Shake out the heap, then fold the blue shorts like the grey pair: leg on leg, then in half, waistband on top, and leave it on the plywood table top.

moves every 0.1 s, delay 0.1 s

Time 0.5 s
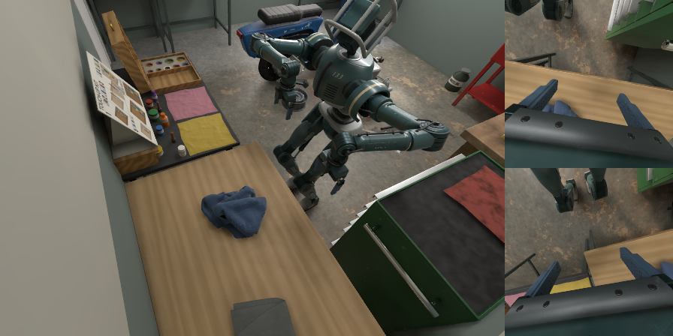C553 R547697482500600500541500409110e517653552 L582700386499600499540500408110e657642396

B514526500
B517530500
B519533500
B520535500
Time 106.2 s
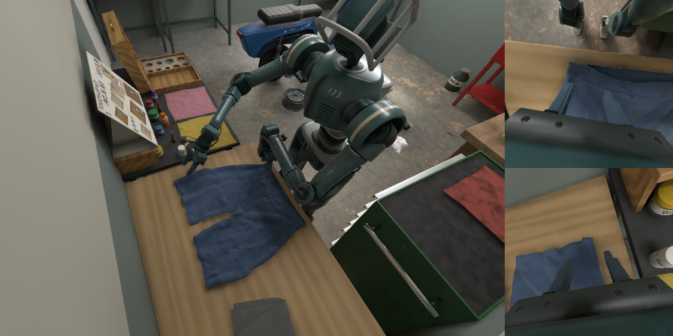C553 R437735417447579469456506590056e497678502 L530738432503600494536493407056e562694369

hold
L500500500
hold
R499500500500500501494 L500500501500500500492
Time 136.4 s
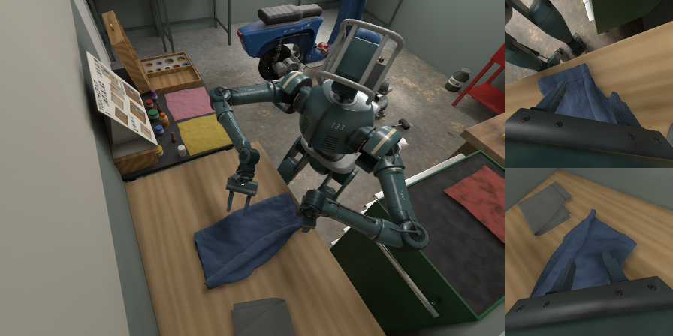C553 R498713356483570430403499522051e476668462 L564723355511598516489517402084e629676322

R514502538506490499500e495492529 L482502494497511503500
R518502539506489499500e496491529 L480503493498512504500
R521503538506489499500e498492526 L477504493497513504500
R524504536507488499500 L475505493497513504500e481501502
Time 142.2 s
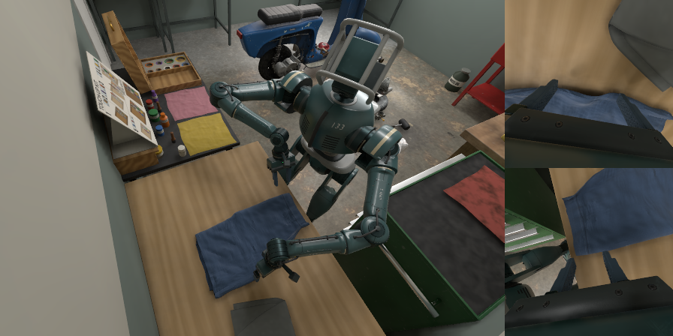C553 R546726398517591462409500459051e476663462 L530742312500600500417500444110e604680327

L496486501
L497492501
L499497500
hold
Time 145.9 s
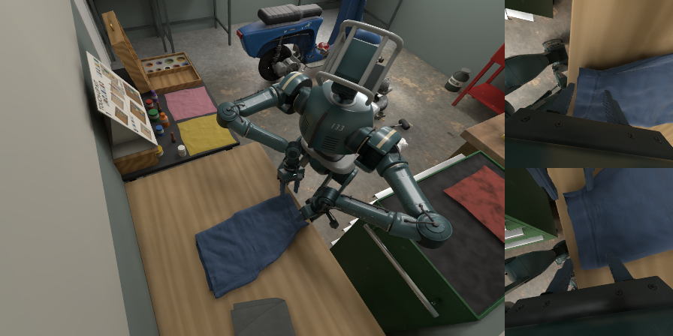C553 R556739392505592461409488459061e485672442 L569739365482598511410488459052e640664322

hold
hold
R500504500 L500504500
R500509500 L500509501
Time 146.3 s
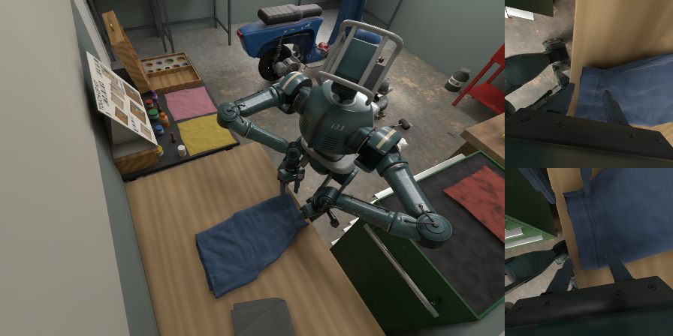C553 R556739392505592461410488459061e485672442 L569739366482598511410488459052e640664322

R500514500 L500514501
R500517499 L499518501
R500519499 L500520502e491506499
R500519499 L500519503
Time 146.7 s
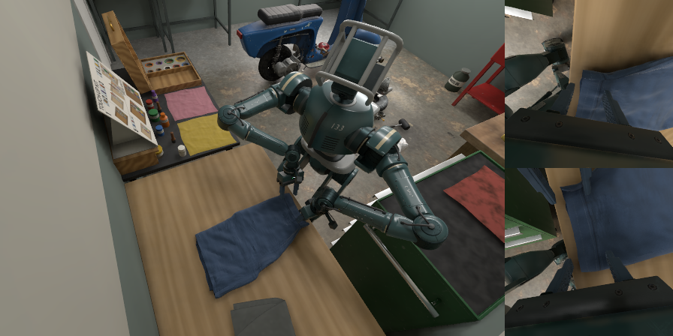C553 R556745392505592461410487459061e485676442 L569745367482598511410488459052e639667322

R500515500e502508499 L500516502
R500511500e501504499 L500511501
R500506500 L500506500
hold
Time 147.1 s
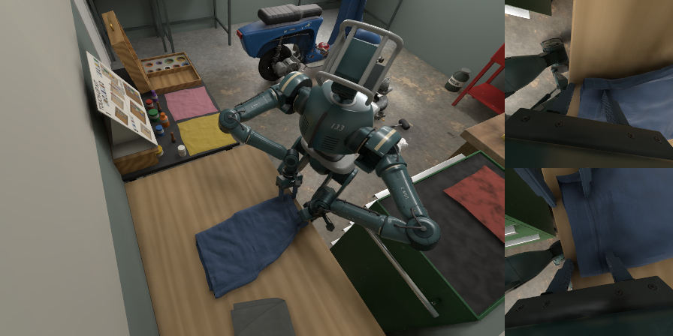C553 R556751392505592461410487459060e486679442 L569751367482598511410488459052e636669322

hold
R499505499500500501494 L499504500500500501495
R498505499499500503488 L498504499499500502490
R494505497 L496504498499500504500
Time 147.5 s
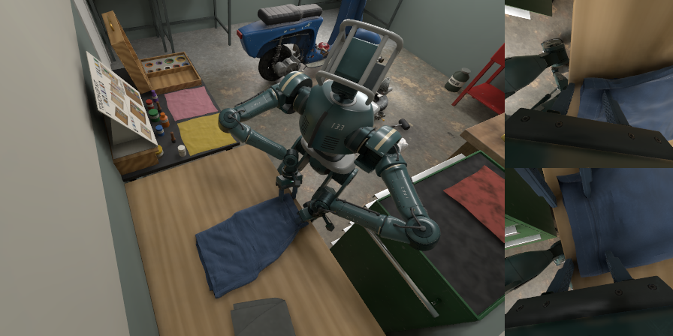C553 R557751392506592461410489459055e486679442 L569751368483598511410489459049e636669322

R491505496499501504492 L496504498499500504493
R490505495499501505500 L495505497
R490505495499501505491 L494505497499500503495
R489505495498502505500 L493505497499500504500
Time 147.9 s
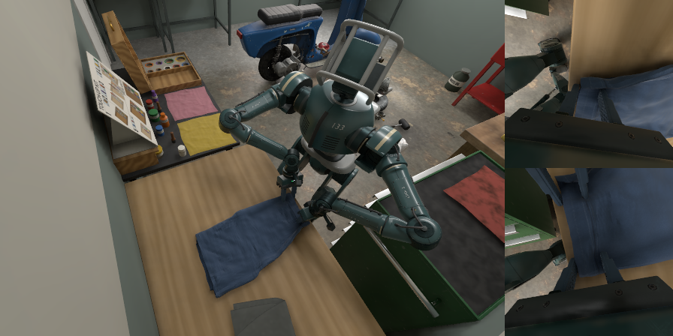C553 R557751392505592460410486458043e486679441 L569751367480598510410486459036e637669322

R490505495498502505493 L494505498499500504494
R490505495499501505500 L493505497499500504500
R489505495499501505492 L494505497499500503494
R489505495498501505500 L493505497499500504500
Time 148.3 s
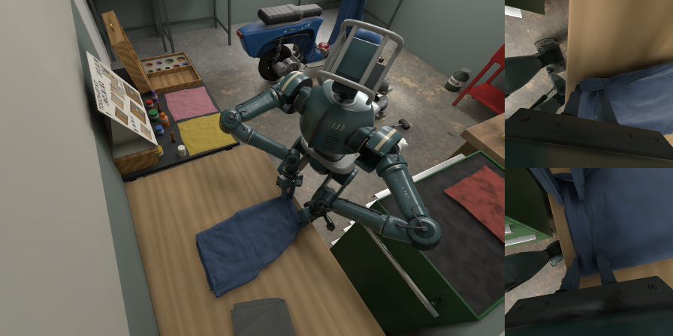C553 R556751392502591459411483459030e487679441 L568751367477597508410482460027e637670322

R491505495498501505492 L495505498499500504494
R490505495 L494505497499500504500
R491505496499501504492 L495505497499500503492
R492505496499501503492 L495505497499500502492
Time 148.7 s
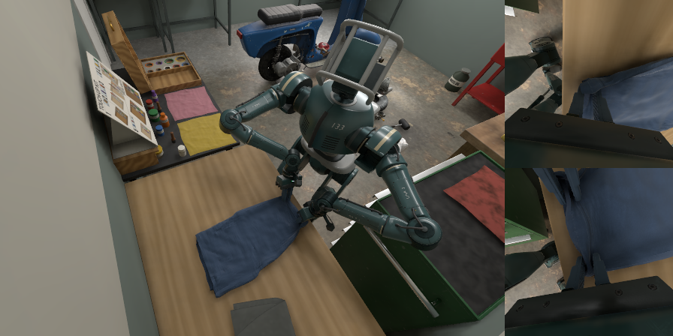C553 R554751391498590457411479459017e487679440 L567751367474596507411478460017e638670322

L498505498500499501495
R497506500501501501500 L499505498500499500495
L499505498500500500495
hold
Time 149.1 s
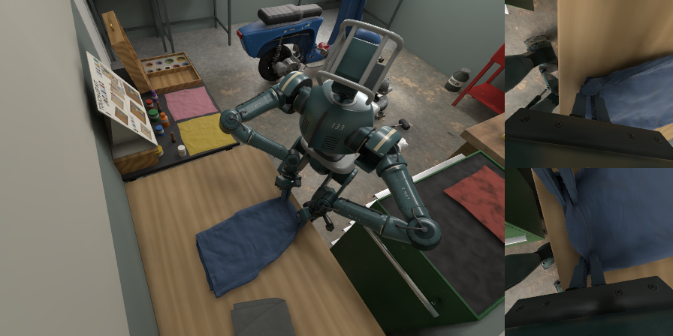C553 R552751390495590456412476460009e487679440 L566751366471596506412475460011e638671322

hold
hold
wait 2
R495499499 L498499498
R493491498 L496492496501499498500
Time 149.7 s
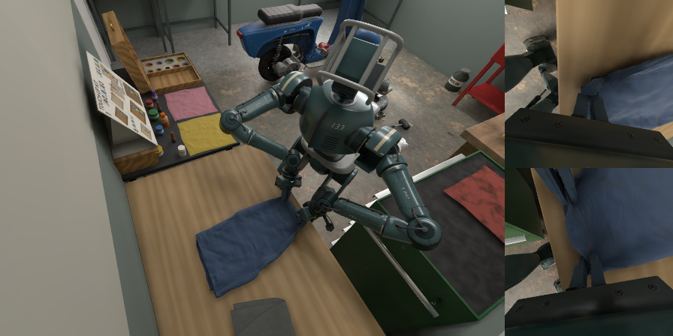C553 R552751390495590456412476460009e487679440 L565750366470595506412475460007e638671322

R490483496501500499500 L492484495
R489476495e492478509 L489476495500500499500
R485472493e492473510 L486472494
R483471492500500501500 L483471491
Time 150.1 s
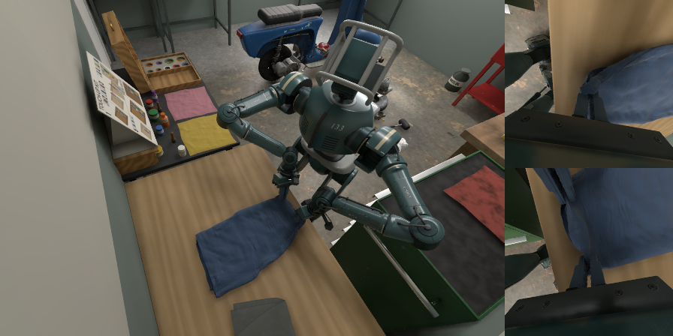C553 R548743388496590457411477460008e485673442 L562743364472596506411477460006e637667322

R480472491 L480472490499500501500
R479474490499500501500 L479474490e490484500
R478476489499500501500 L478476489499500501500
R479479490499500502495 L478479489500500502500
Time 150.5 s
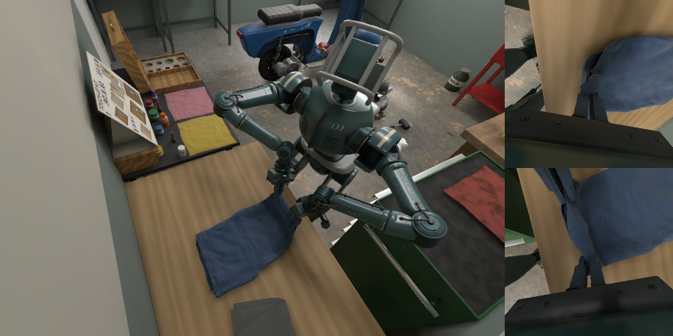C553 R540731384495590456412475460008e482663448 L554731360471596506412476460006e634661322

R482484491 L482484491
R486488493 L486488493
R492494496 L492494496499500500500
R497498499
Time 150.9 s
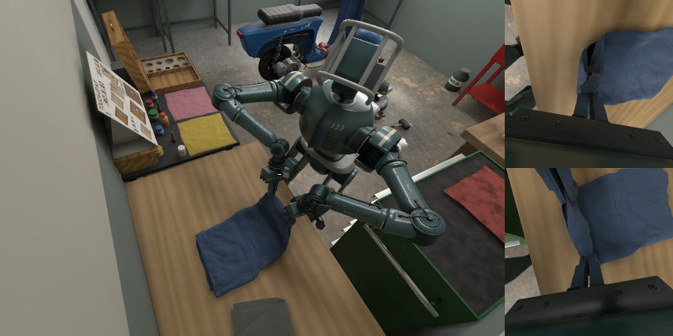C553 R533725381494590456412474460006e480658453 L547724357470595506412475460006e630657322

hold
L500500500
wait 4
R496495498500500501500 L496495498500500501500
R492490496499500502500 L491490496499500502500
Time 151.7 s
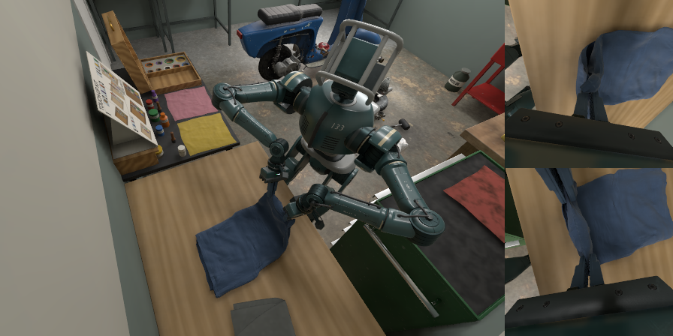C553 R533724381494590456412474460006e480658453 L546724357470595505412474460006e629657322

R488486494499501503500 L488486494499500502500
R485485493499501503500 L486485493499500502500
R483483492498500503500 L483484492498500503500
R480483491498500503500 L480483491498500504490
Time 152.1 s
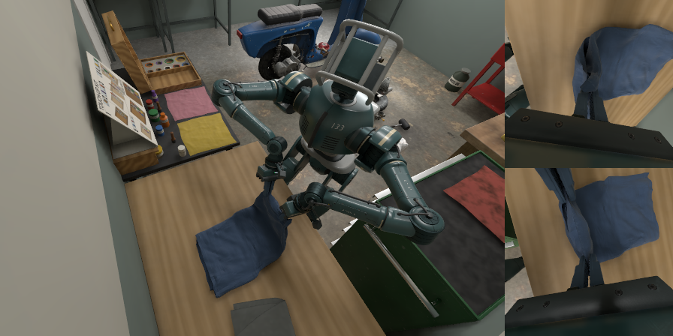C553 R527718378490589455413470461006e480655455 L541718354467594504413471461006e628655322

R478483490498500504500 L478483490498500504500e491491502
R475483489498500505500 L475484488498500504500
R472483487498500505500e500491507 L472484486498500505500
R469485485497500506500e501491505 L469485484497500506500
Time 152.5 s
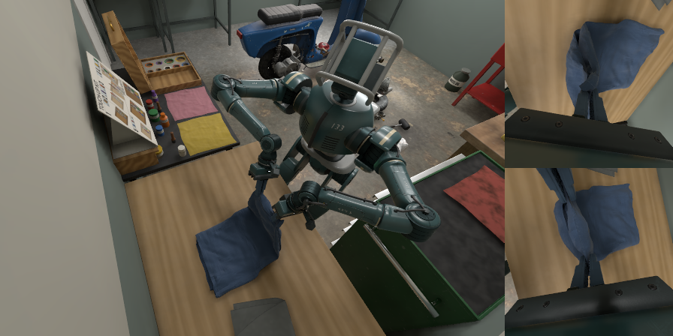C553 R518711374485587452415465462006e479651458 L531711350462592502414465462006e623652323

R467490484497500507500 L467490483497500507500
R466496484497500507500 L466497484497500507500
R465507484497500508500 L466507483496499508500
R466516484496500508500 L467516483496499509500e482509502
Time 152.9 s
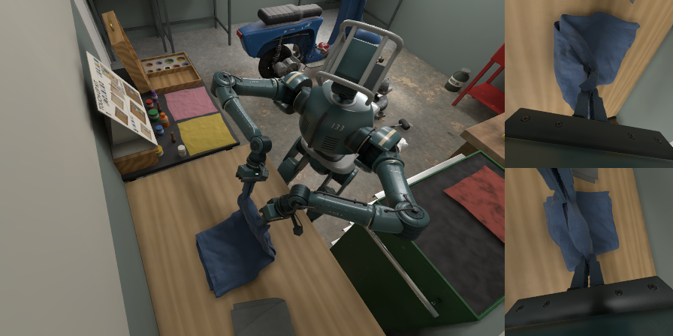C553 R504708367478583449418456463006e479650460 L517708343453588498418456463006e616653324

R468521485496500508500 L468522484496500508500
R469523486497500508500 L470523485496500508500
R471525487497500508500 L471525486497500508500
R473525487497500507500e500513494 L473525486497500507500
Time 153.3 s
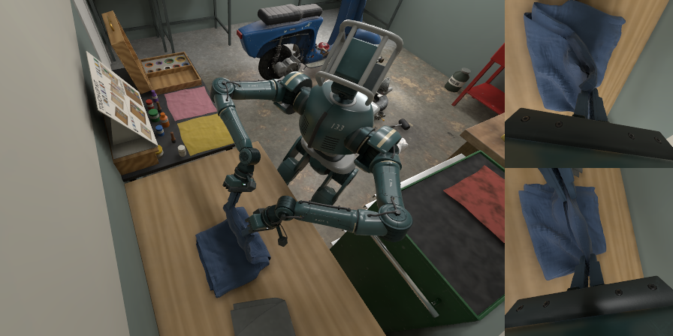C553 R490717360469578445424445465006e478656459 L504717336444582493424445465006e608658325

R474525488497500506500 L475525487497500506500
R475524489497500506500 L476525488497500506500
R477524490497500506500 L478525489497500506500
R479523491497500505500 L479523490497500506500
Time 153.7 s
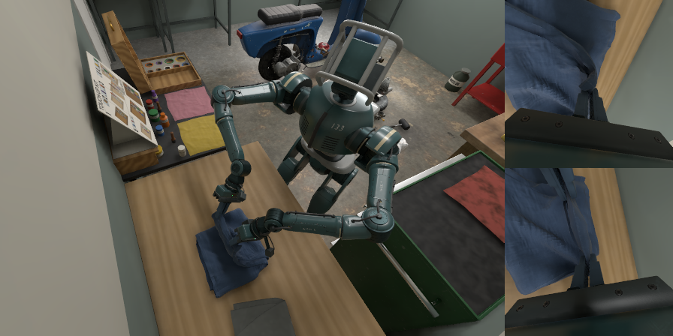C553 R479728355462572442429437468006e478662456 L493727331437577491429438468005e601666326

R481521491498500505500 L481522491497500505500
R483519492498500504500 L483520491498500504500
R485517493499500504500 L485517492499500504500e487511507
R486516494499500504500 L487515494499500503500
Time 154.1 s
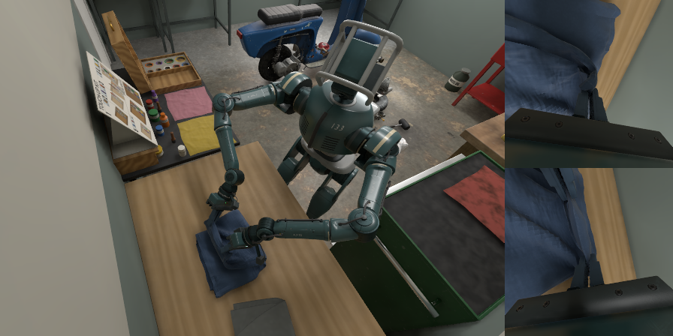C553 R472736351458568440433432470006e479670453 L485736327432572489433432470005e595674329

R488514495499500503500 L489513495498499503500
R490511496499500502500 L491511495
R494506498 L494507497499500501500
hold
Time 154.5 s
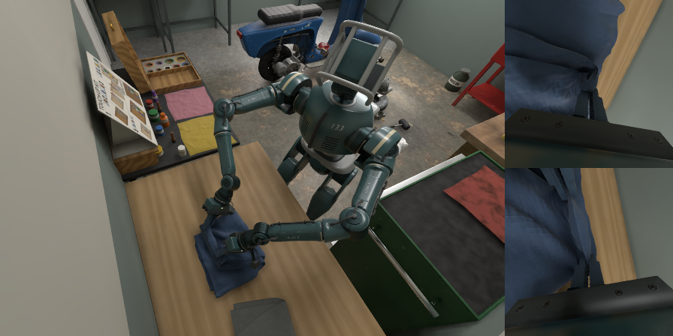C553 R467742349456566439435430471006e480674451 L481742325430570487435430471005e590678332

L500500500
hold
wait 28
R499503499 L499504499
R498507499e502501496 L497507498
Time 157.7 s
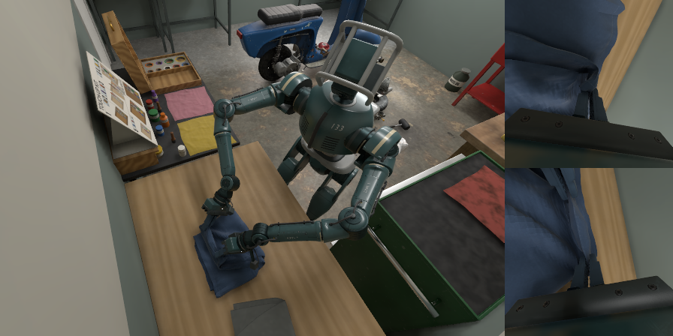C553 R467742349456566439435429471006e480675451 L480742325430570487435429471005e590678332

R497509499 L496509497
R497507498499500500513 L496508497500500500513
R497503498 L496503497
R496497498500500500519 L495497497500500500522
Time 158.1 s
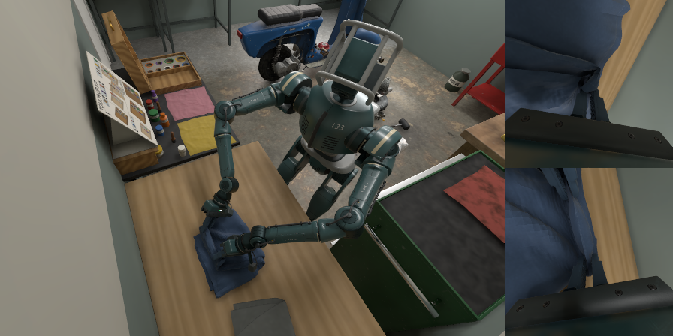C553 R466745348456565439435429471017e481676450 L479745323430570487435429471013e588680334

R495494497 L494495498
R495494497500500500517 L494494498500500500518
R495495498 L495495498
R495494498500500500515 L495494497500500501516
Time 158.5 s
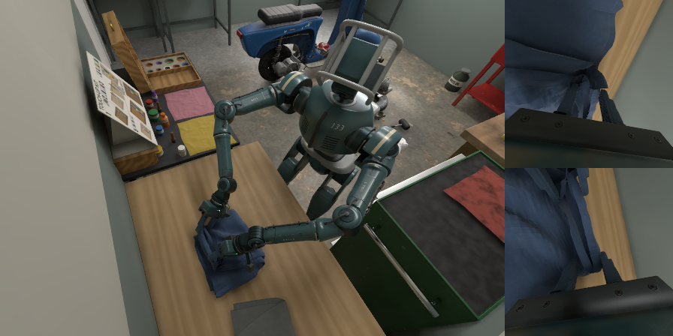C553 R464743347456565439435429471044e481675450 L477743323430570487435430471044e586680335

R495495498 L495495498
R495495498 L495496498
R495498498500500501500 L495498498
R494499497 L494499497
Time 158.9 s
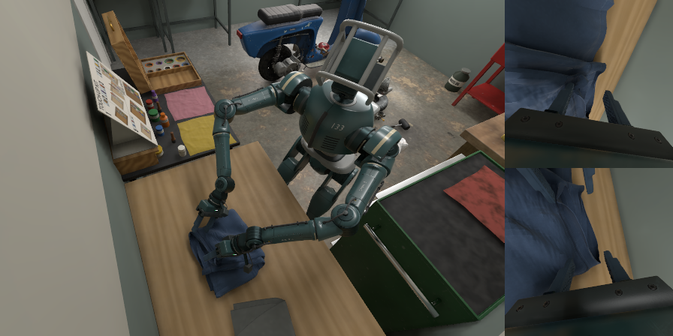C553 R462741346456565439435429471055e481674449 L475741322429569487436429471055e585680336

R492500496500500501500 L492499496499499501500
R490499496499500501500 L489499496
R490500495499500501500 L488500496499500501500
R489500495499500502500 L488500495499500502500
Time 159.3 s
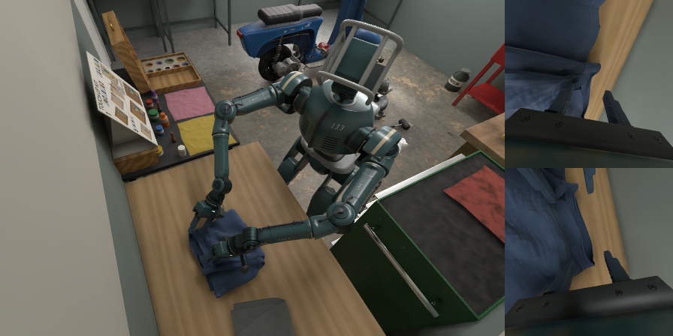C553 R458741345455564438437428472055e482674448 L471741320429569486436428471055e582681338

R489500495 L488499494
R488500495 L488499494499500502500
R488500495499500501500 L489499495
R489500495499500502500 L489499495
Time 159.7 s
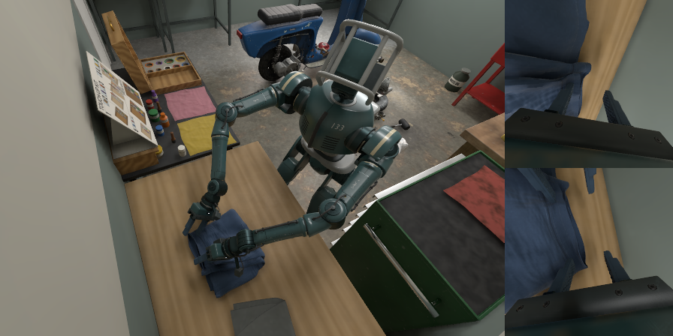C553 R453741343454563438438427472055e483675446 L466741318427567486438426472055e577684343

R491499496 L490500496499500501500
R492498497500500501500 L492499497499500502500
R494494498 L494494497500500501500
R497487498 L497487498
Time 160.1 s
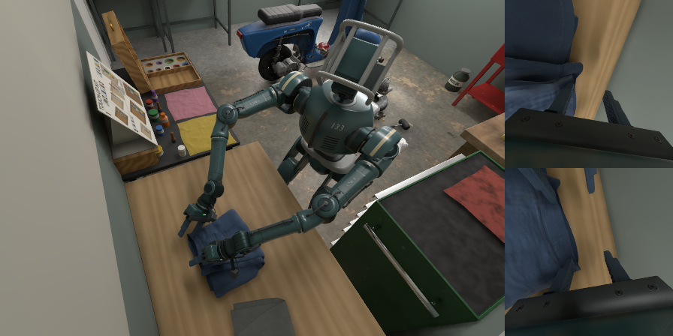C553 R449740341453562437439426473055e484676445 L463740316426566485439425473055e572687349

R502478500 L501478501
R505474503 L506474501
R504482503 L506483502
R502494501
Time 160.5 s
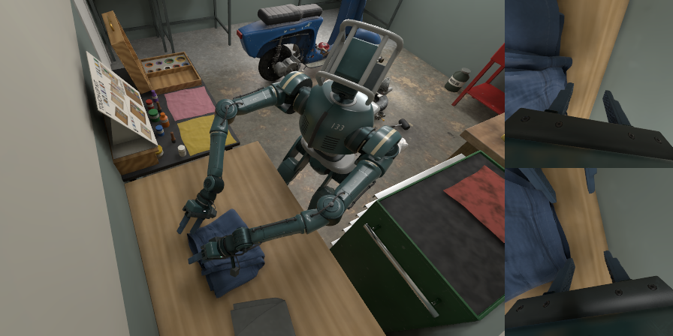C553 R450731341453562437439425473055e482671446 L464731316426566485439425472055e574682345

hold
hold
R503494505500500499540e497492505 L505494500500500499540
R506487511500500498540e495485511 L511488499501500498540e511485487
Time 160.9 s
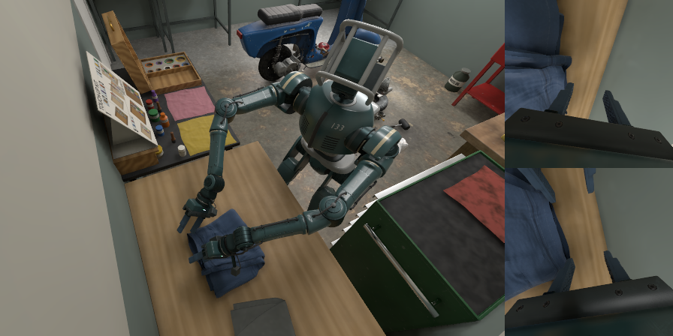C553 R451731342453562437439426472056e482670447 L464731317426566486439426472055e576681344

R508480518501501498540 L517481497501500498540
R511478522501500498540 L521478496501500498540
R512475527501500497532 L525476496502500497533
R514475532502500496500 L530475496502500496500
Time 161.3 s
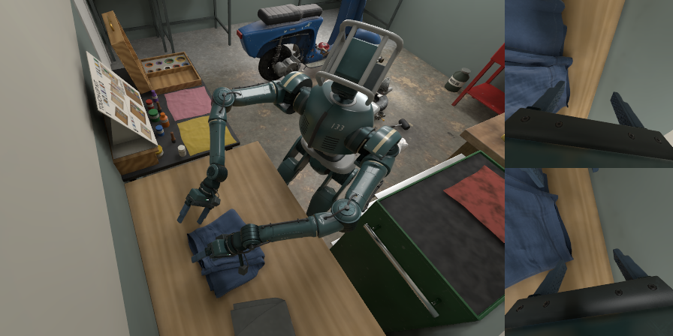C553 R454722350454564438437428472092e479663454 L471723315428568486437428472090e583674337

R517477537502500495500 L535475495502500496500
R520480540502499494500 L539477493503500495500e534480482
R522482544502499494500 L542478493504501494500e535480485
R523484547502499493500e499486546 L545479493504501493500
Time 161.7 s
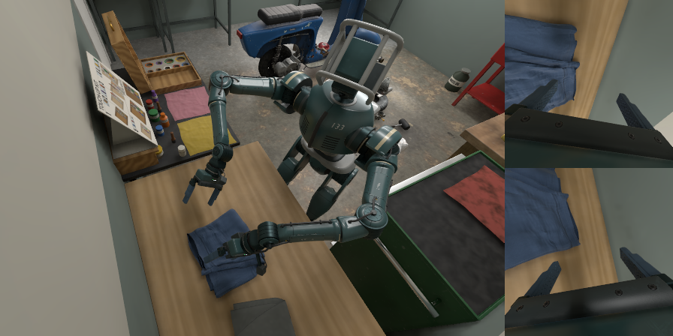C553 R462713366460568439432433470110e475655469 L487712313433573489433433469110e596665329

R524486549502499492500 L548481492504501493500
R524484549501499492500 L548479491504501494500
R525489550501499492500 L549483491504501494500
R524491549502499493500 L547485492504501494500
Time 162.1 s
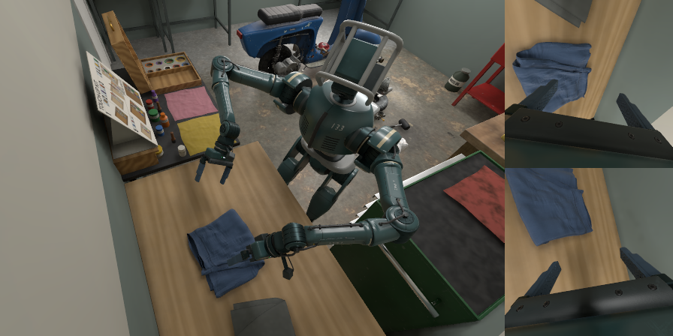C553 R471707387468573440426441467110e476651490 L507704310439579493427441466110e613658324

R523493547502499494500e512502547 L546488491503500494500
R521494544502499494500 L543491491503500494500
R519496539502499494500 L538493492503501495500
R516498534501500495500 L534496493503501496500
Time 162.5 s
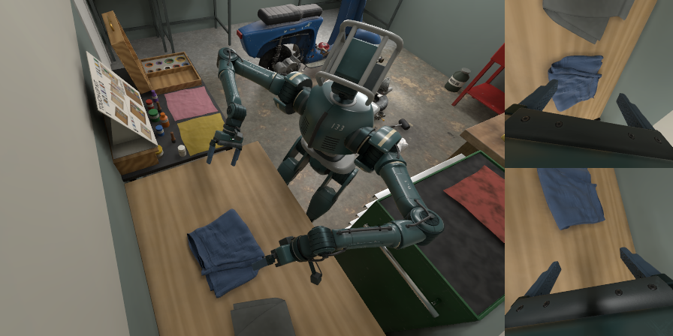C553 R480704406475577442422448465110e480653511 L526699306446584497422449464110e628657322

R513500527501500496500 L527498495502501497500
R510500522 L521499496501500497500
R506500512 L511500498
L504500499
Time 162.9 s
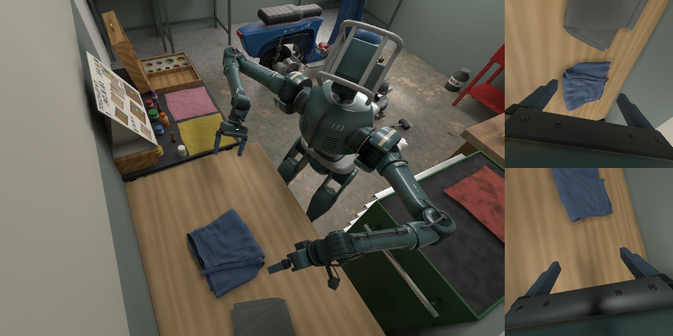C553 R485703417479579442420452464110e485659523 L537698305450586500420453464110e637657322

R500501500
hold
hold
hold
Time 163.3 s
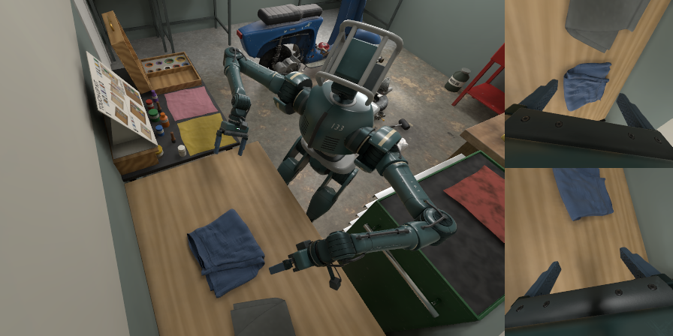C553 R486703418479579443420452464110e486659524 L537698304450587500419453464110e637657322

hold
hold
hold
hold
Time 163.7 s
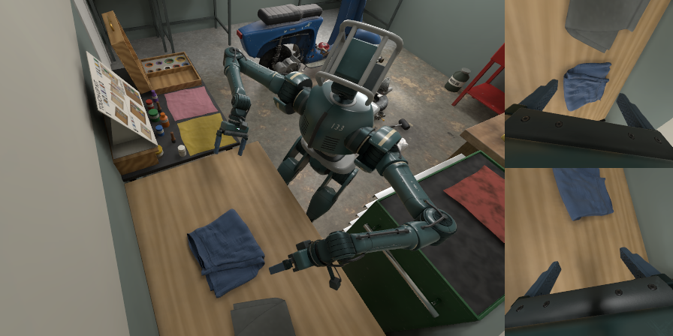C553 R486703418479579443420452464110e486659524 L537698304450587500419453464110e637657322

hold
hold
hold
hold
